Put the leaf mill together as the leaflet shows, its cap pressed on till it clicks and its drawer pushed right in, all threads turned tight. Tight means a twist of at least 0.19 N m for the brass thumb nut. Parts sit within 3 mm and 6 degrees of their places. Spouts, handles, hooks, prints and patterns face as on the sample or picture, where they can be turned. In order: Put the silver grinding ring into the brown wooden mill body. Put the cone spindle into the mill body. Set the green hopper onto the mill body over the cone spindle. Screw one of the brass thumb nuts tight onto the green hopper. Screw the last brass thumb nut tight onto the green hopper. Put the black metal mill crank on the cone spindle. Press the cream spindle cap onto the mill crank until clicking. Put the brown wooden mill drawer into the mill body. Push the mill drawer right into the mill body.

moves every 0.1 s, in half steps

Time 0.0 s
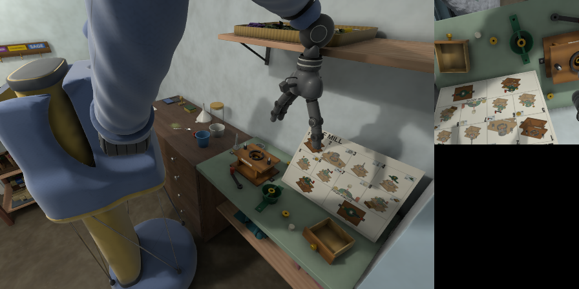C534 R560580390500600500462500593152t500408677i515590678m485590678e489478305

R497496501t500501500i500499500m500499500
R496490494500502500500t500509500i500491500m500491500
R492480485500504500500t500512500i500488500m500488500
R488460467500508500500t500511499i500489499m500489499
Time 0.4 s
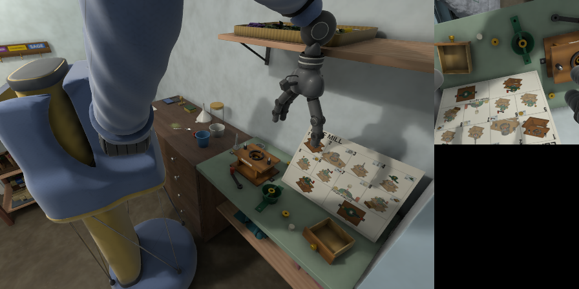C534 R559578388500600500463500593142t500417677i515581679m485581679e487478304

R483442448500512500500t500508499i500490499m500490499e440478485
R480430437500514500500t500506500i500489500m500489500e420466493
R479424434498516499500t500506500i500488500m500488500e418466499
R482424433498516499500t500506500i500488500m500488500e414458512
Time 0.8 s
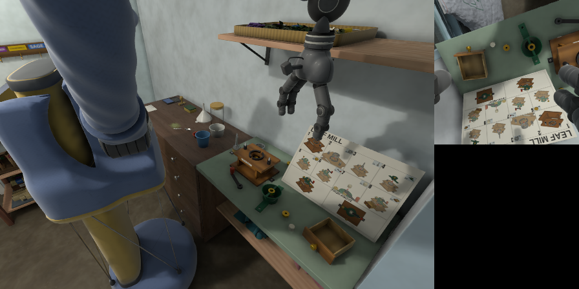C534 R555563373500600501474499597116t500427677i515566678m485566678e472472301

R484424434497516501500t500507500i500488500m500488500e419458518
R484424434497516501500t500508500i500488500m500488500e434468515
R484428434497516501500t500509500i500488500m500488500e440472516
R484440444497514501500t500509500i500490500m500490500e438460535
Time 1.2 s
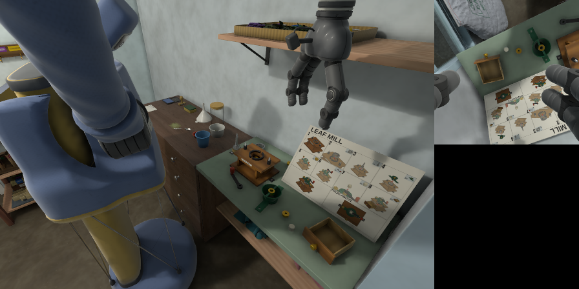C534 R553549360500600501485499599095t500436677i515553678m485553678e455465303

R487454462497510501500t500509500i500495500m500495500e452466537
R491472482t500510500i500497500m500497500
R496490492t500510500
R499498497498500499500t500499500i500498500m500498500
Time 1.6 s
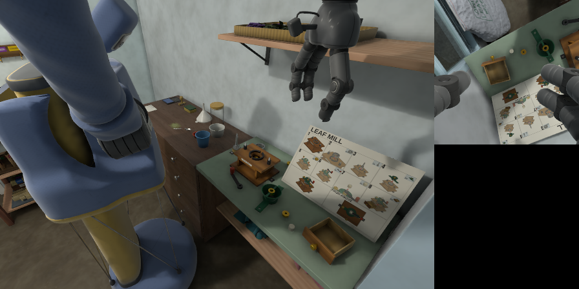C534 R551543355500600500489500599076t500449677i515547678m485547678e449460308

Rt500506499i500492499m500492499
Rt500504500i500499500m500499500
Rt500509500i500496500m500496500
R494496504t500501500i500503500m500503500
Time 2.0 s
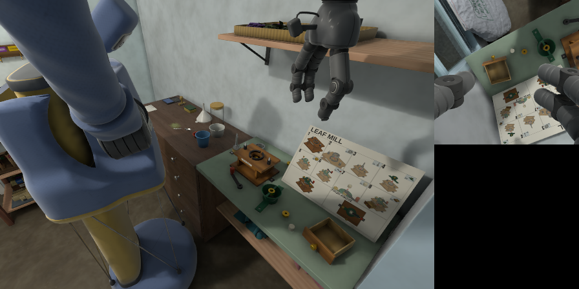C534 R551543355500600500489500599067t500454677i515543678m485543678e448460309

R494496504i500503500m500503500
R494494504
hold
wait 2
R496498501
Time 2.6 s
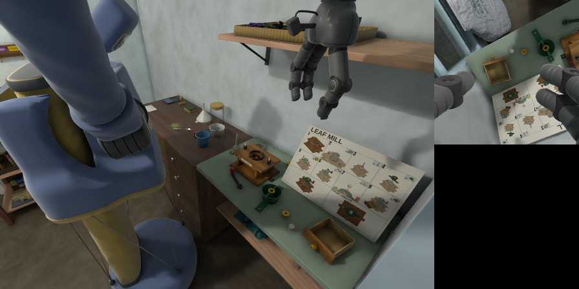C534 R551543355500600500489500599072t500452676i515546678m485546678e448460309

R496504501
R496512501e506518496
R497520501e504528499
R497528503e502536501
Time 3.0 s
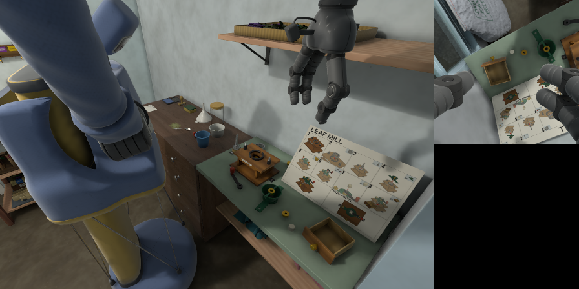C534 R551546355500600500489500599072t500452676i515546678m485546678e448463308

R497532503e503540499
R496542501e504546495
R496548501e507548492
R497548501e507550490
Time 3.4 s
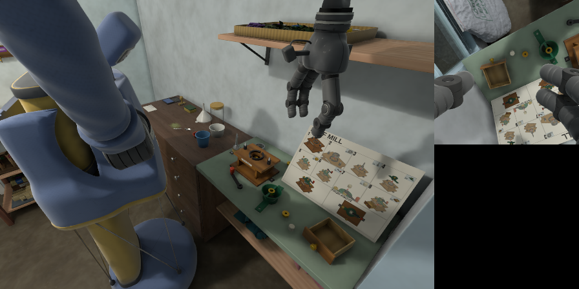C534 R550556355500600500489500599072t500452676i515546678m485546678e448472308

R497544501e506548494
R497540501e503546497
R497538503e503546497
R497538503e503546497
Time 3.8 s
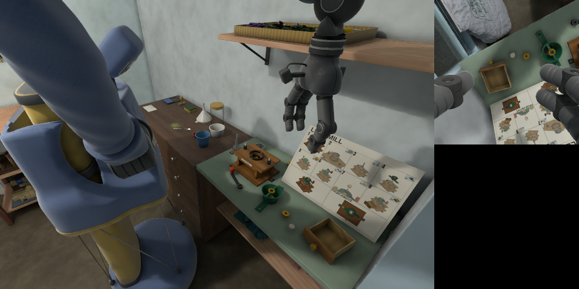C534 R551565355500600500489500599072t500452676i515546678m485546678e449482308

R496540501e503546497
R496542501e504546495
R497540501e504546495
R497540501e505544497
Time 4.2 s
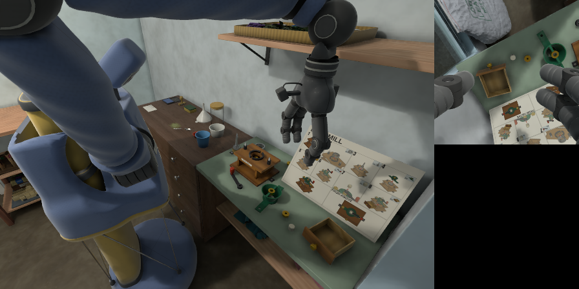C534 R550575355500600500489500599072t500452676i515546678m485546678e449491307

R497538501e503544497
R497536501e503544497
R497536501e503544499
R497540501e503546497
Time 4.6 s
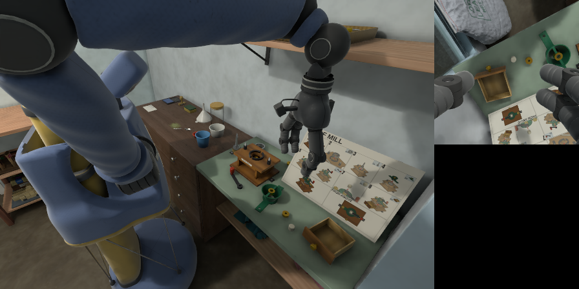C534 R551583355500600500489500599072t500452676i515546678m485546678e449500307

R497538501e503544497
R496536501e503544497
R496538501e503544497
R497542503e504546495
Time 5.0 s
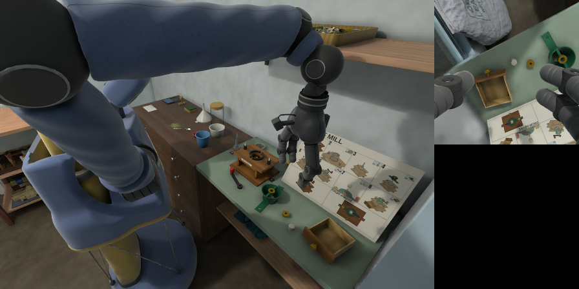C534 R550592355500600500489500599072t500452676i515546678m485546678e449509307

R497540501e503544497
R497536501e503544497
R497536501e503544497
R497538501e503544497
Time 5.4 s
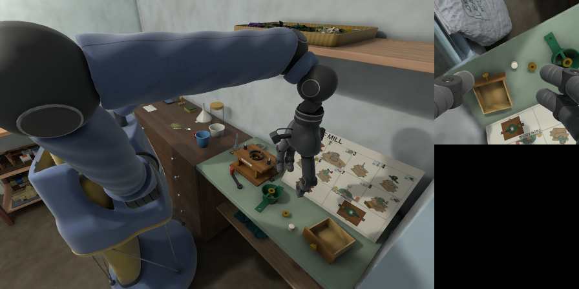C534 R551601355500600500489500599072t500452676i515546678m485546678e449518307

R497538501e503544497
R497538501e503544497
R496538501e503544497
R496538501e503544497
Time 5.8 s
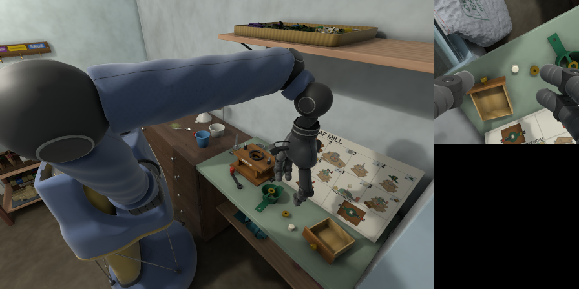C534 R551610355500600500489500599072t500452676i515546678m485546678e449527307

R497538501e503544497
R497536501e503542499
R497532501e501540503
R497524501e501536504
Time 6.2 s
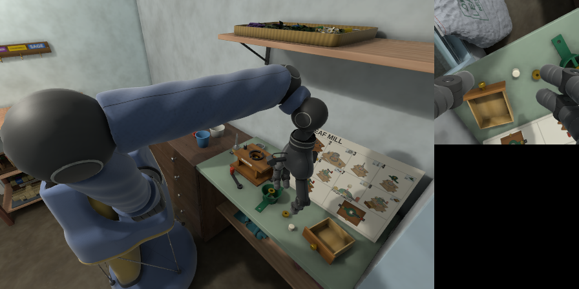C534 R550618355500600500489500599072t500452676i515546678m485546678e448535308

R497514501e501526503
R497506503
hold
hold
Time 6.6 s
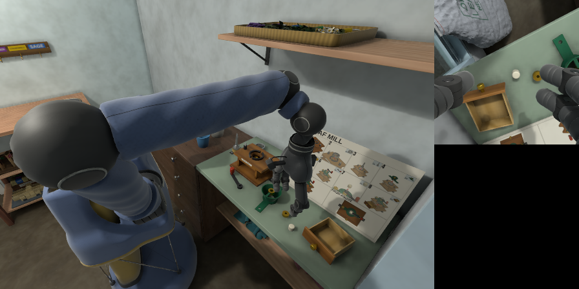C534 R551621355500600500489500599072t500452676i515546678m485546678e448538309

hold
hold
hold
B497503505
B492508513
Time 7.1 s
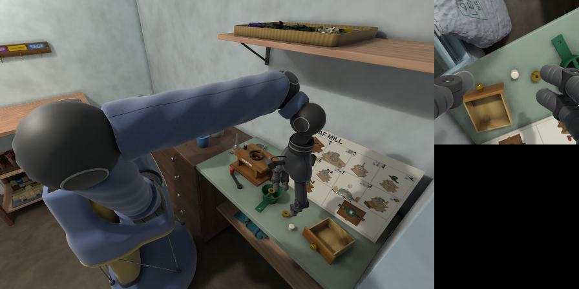C534 R551621357500600500488500599072t500452676i515546678m485546678e448538309

B485514523
B479520533
B473525542
B468529550
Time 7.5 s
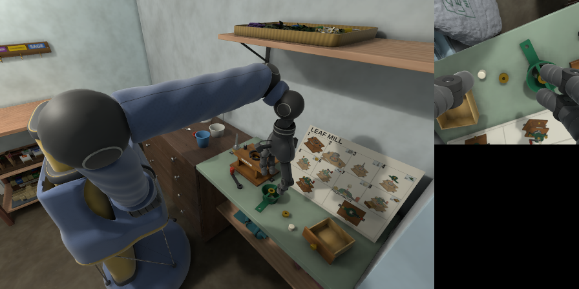C534 R544621379500600500478500597072t500452676i515546678m485546678e448538319

B462533558
B457537565
B454541570
B451543575
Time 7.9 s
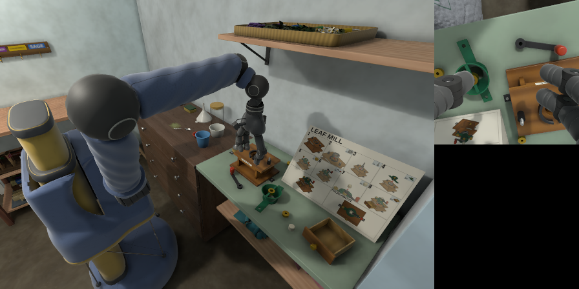C534 R528621418500600500459500591072t500452676i515546678m485546678e446538339

B448544578
B446546581
B446547582
R498498499 B445547583
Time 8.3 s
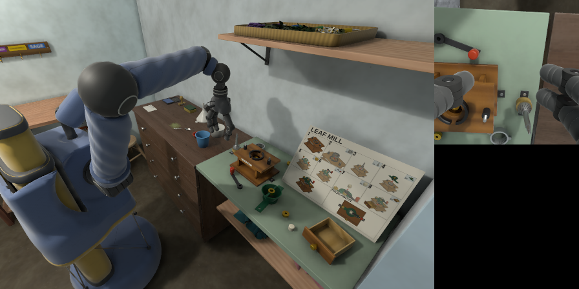C534 R498621459500600500438500579072t500452676i515546678m485546678e437538362

B446546581
B448545579
B451542575
B454540570
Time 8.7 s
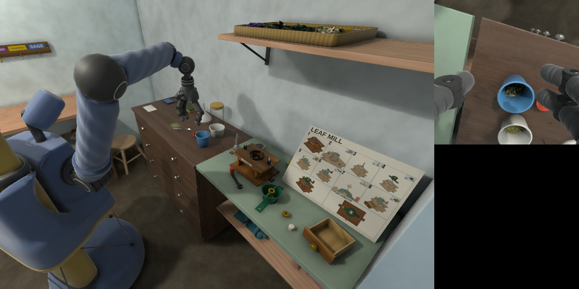C534 R461621491500600500422500562072t500452676i515546678m485546678e424538383

B457537565
B462534558
B468529550
B473524541
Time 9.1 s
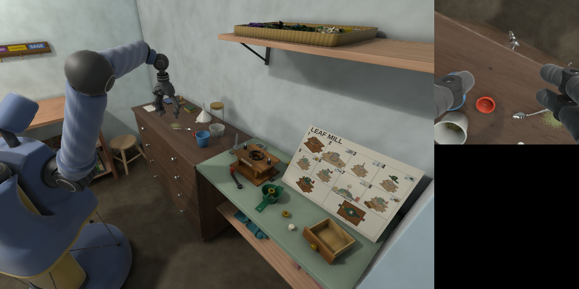C534 R430621508500600500413500549072t500452676i515546678m485546678e411538397

B479519533
B485514523
B492508513
hold
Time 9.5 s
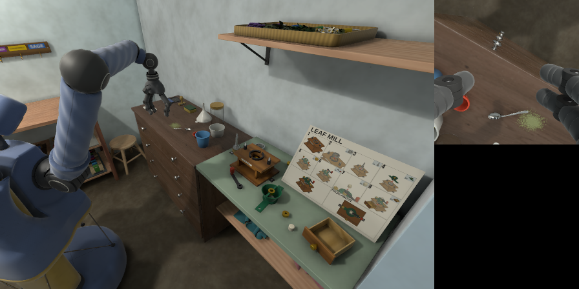C534 R419621513500600500410500543072t500452676i515546678m485546678e405538401

hold
hold
hold
R512500495
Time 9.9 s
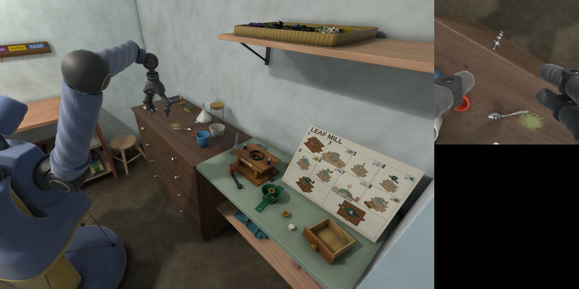C534 R419621513500600500410500543072t500452676i515546678m485546678e405538401

R537506495500498500500
R568514492
R591518492500496500500
R602522489
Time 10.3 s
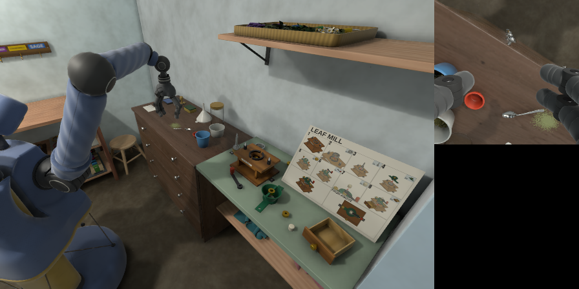C534 R436625511499600500409499541072t500452676i515546678m485546678e408540402

R604522490501496498500
R604520490501496498500
R605520488501496498500
R605522488501496498500
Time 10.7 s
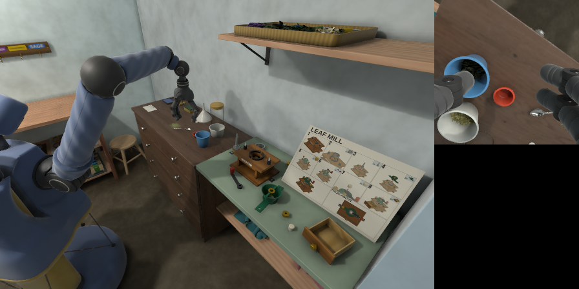C534 R458630509498600500408498539072t500452676i515546678m485546678e413543406

R607522488499496497500
R607520488499496496500
R605520488501496496500
R605520486501496498500e526516542
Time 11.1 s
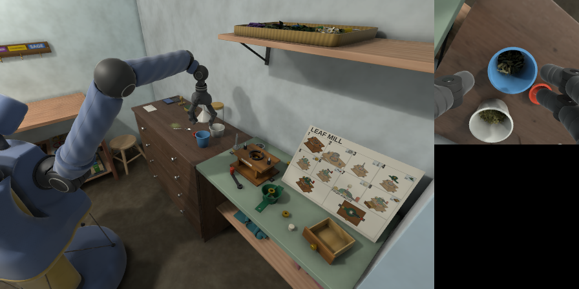C534 R481635506498600500407498536072t500452676i515546678m485546678e418546412

R605522488501496498500e526518550
R604522490
R605522488501496496500
R605522486501494498500
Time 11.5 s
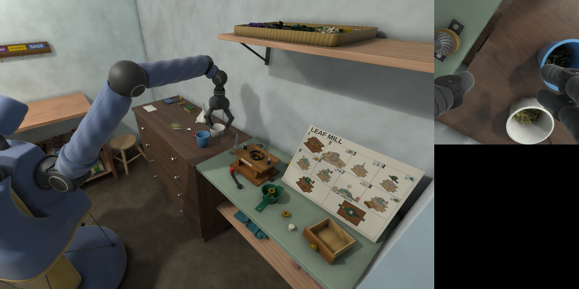C534 R504640504498600500406498533072t500452676i515546678m485546678e423550423

R606524484501494498500
R605526486501494498500
R604526483501492496500
R605528481499492496500
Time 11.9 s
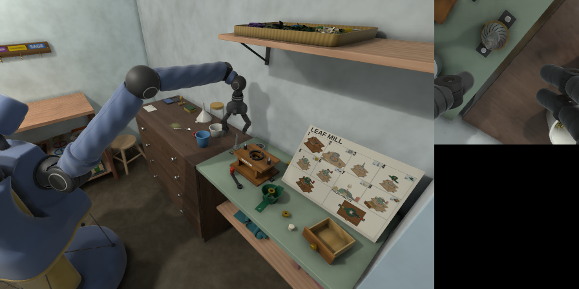C534 R527646501498600501404498528072t500452676i515546678m485546678e430557437

R603530481501492498500
R602530483501492498500
R603530481501490498500
R599530479501490498500
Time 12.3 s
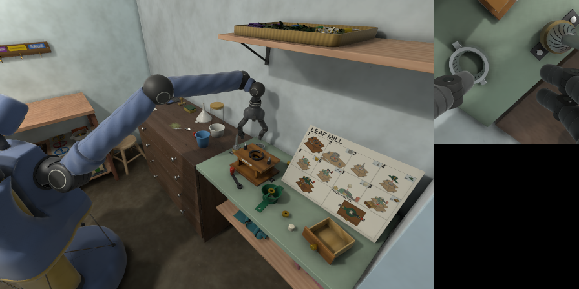C534 R549653497497600500402497521072t500452676i515546678m485546678e438570454

R588532480501492498500
R559534487
R525536493501498496500
R505520497
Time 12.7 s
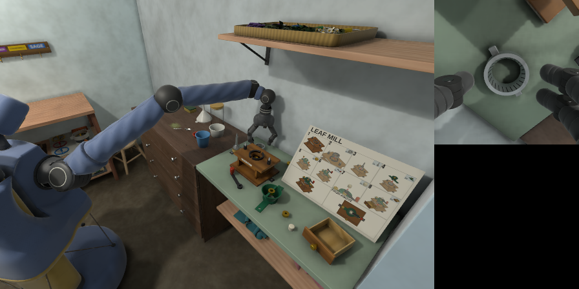C534 R560661495497600500402497518072t500452676i515546678m485546678e445582461

hold
hold
hold
hold
R497496501
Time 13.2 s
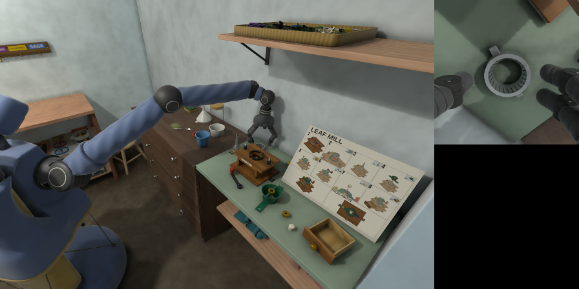C534 R560662495498600500402498518072t500452676i515546678m485546678e445582460

R497496501
hold
hold
R497506497500498500500
R496516494500494500500t500504500i500497500m500497500
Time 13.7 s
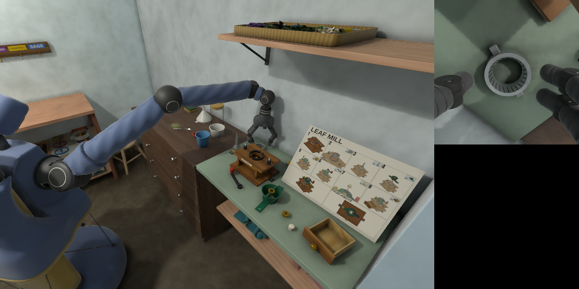C534 R560662496498600500402498518072t500452676i515546678m485546678e445582460

R497520495t500506500i500495500m500495500
R497514497t500503500i500497500m500497500
Rt500507499i500494499m500494499
R497498497t500499500i500500501m500500501
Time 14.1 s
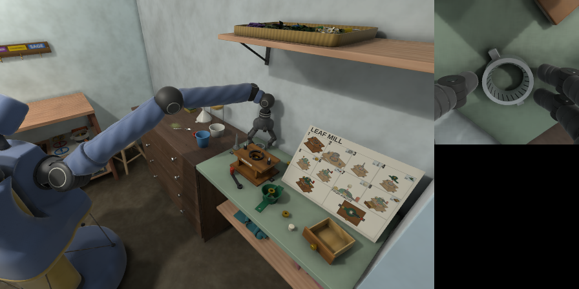C534 R560666495498600500401498515062t500457676i515542678m485542678e446583458

Ri500501500m500501500
Rt500504501i500496501m500496501
Rt500510500i500489500m500489500
Rt500504500i500497500m500497500
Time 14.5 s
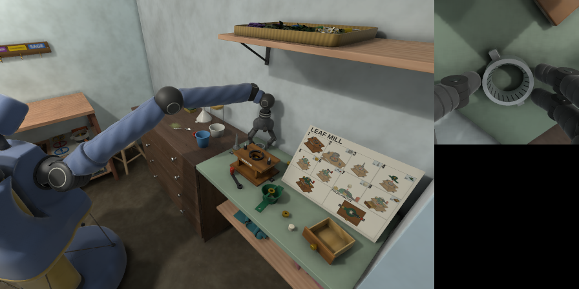C534 R560666495498600500401498515054t500462677i515538678m485538678e446583458

Rt500513497i500489498m500489498
Rt500525492i500481495m500480495
Rt500532488i500475492m500474492
Ri500477493
Rt500531489i500475493m500474493
Ri500476493m500475493
Rt500530490
hold
Rt500529490m500476493
Ri500477493
R496494499i500477494
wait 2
R497472495500504500500
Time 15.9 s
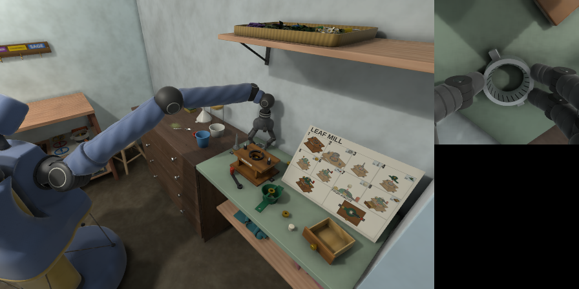C534 R560666495498600500401498515048t500464676i515535678m485535678e446583457

R496448486500512500500
R495424465501532498500
R493414443501552498500
R489416431500562500500
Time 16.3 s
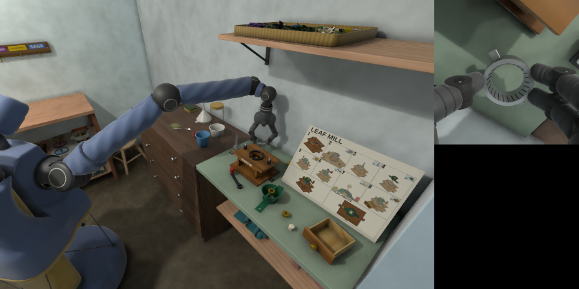C534 R560653488499600501407499537048t500465676i515535678m485535678e444579457

R485424430500564500500e503504503
R475438427499562502500
R468450424499560502500
R463466425499558502500e493476449
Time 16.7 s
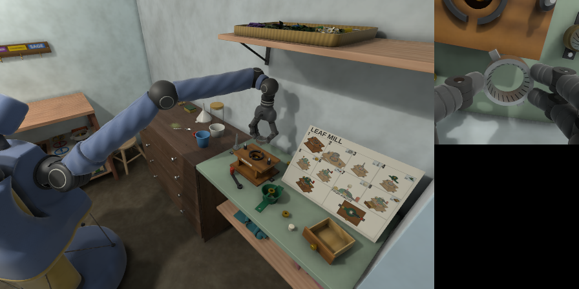C534 R556641475499600503430498571048t500464676i515535678m485535678e442574451

R466480430499552502500e497478438
R469488433499548502500e496482434
R470496438499546502500e494482429
R470500438499544502500e492484426
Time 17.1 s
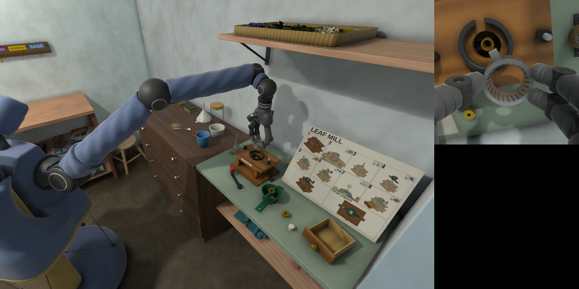C534 R550637458500600503466497594048t500464676i515535678m485535678e439567431

R472502443499542502500e492486432
R481510460499530502500e496498453
R490518480500514500500e505506477
R496514494e508510494
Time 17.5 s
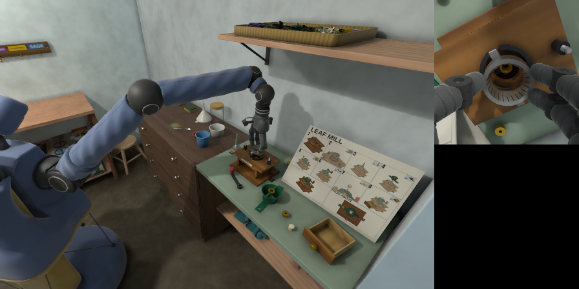C534 R546640450500600504487496599048t500465676i515535678m485535678e437564417

Re510510507
hold
hold
R496502499500498500500
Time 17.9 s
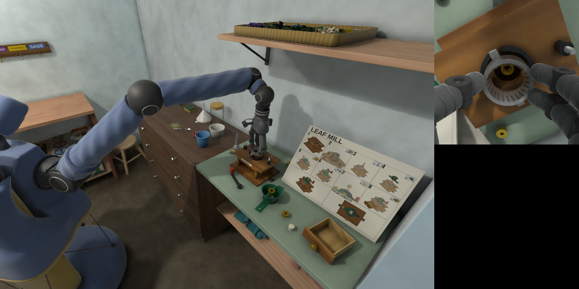C534 R546641450500600504487496599048t500465676i515535678m485535678e437563417

R496508499500496500500e506506506
R496512499500496500500e504504506
R496510499e505504504
R496508499e506506502
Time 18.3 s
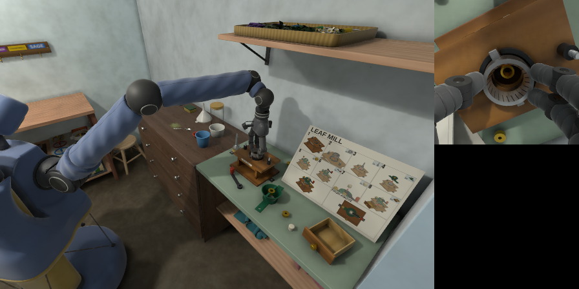C534 R546644450499600503485497599048t500465676i515535678m485535678e436563416

R496504499e505506504
R496500499e506506508
Re508508509
hold
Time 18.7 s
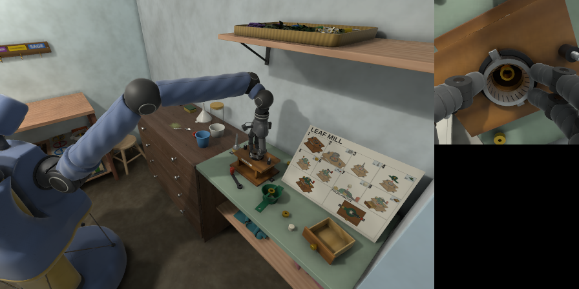C534 R546645450499600503485497599048t500465676i515535678m485535678e435562415

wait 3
R498498499
hold
hold
Rt500515496i500488497m500488497
Rt500499500i500499500m500499500
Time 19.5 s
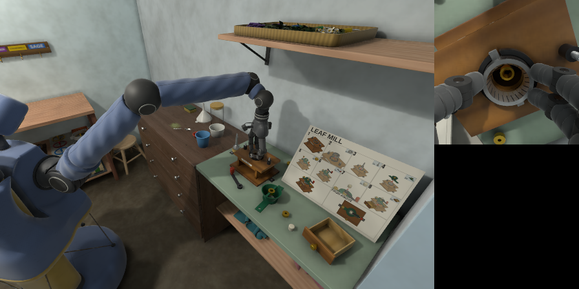C534 R546645450499600504485496599049t500464676i515535678m485536678e435562415

Rt500499500i500501500m500501500
Rt500498500i500503500m500503500
R497498497t500498500i500504500m500504500
Rt500496500i500507500m500506500
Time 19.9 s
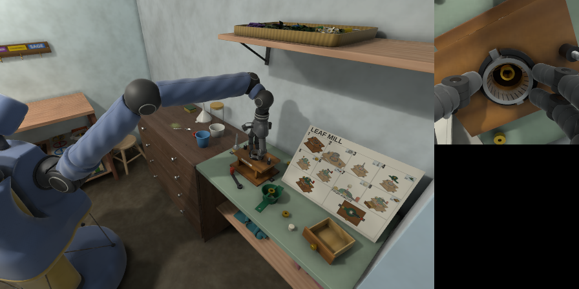C534 R546645450499600504485496599055t500460676i515538678m485538678e435562415

Rt500496500i500507500m500506500
hold
Ri500501500m500502500
Rm500500501
R496488499
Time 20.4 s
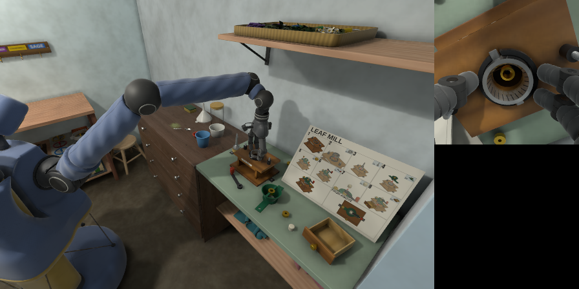C534 R546645450499600503485497599063t500457676i515543678m485543678e435562415

R496472501m500499500e496492532
R489460515500512500500t500508500i500492500m500492499e488484536
R474460542500532500500t500511500i500488500m500488499e486484529
R460470565501548498500t500511500i500488500m500488500e491488514
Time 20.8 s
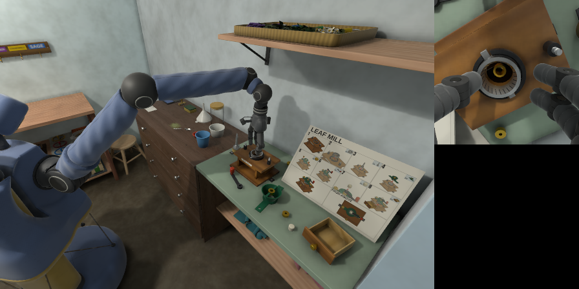C534 R543639454500600503496497600051t500463676i515537678m485536678e432558420

R454482578501558498500t500511500i500488500m500489500e497500501
R450486583501564498500t500502500i500498500m500499500e497498501
R450492583503566499500t500512497i500491498m500492498e504502501
R450498585503566499500t500504500i500496500m500496500
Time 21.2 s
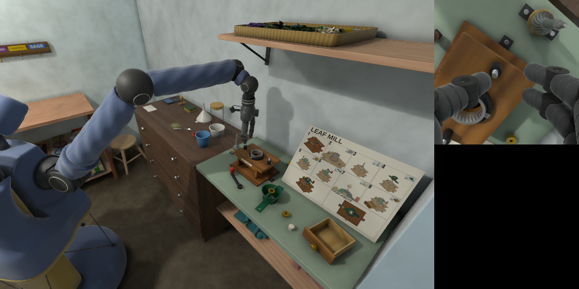C534 R534637472503600503541496591032t500473676i515527677m485528677e429555419

R451506585504566499500t500502501
R456512578504560499500t500501500i500499500e525522502
R465524562504548501500t500513495i500490497m500490497e511510510
R476536543502532501500t500501500i500499500m500499500e503502511
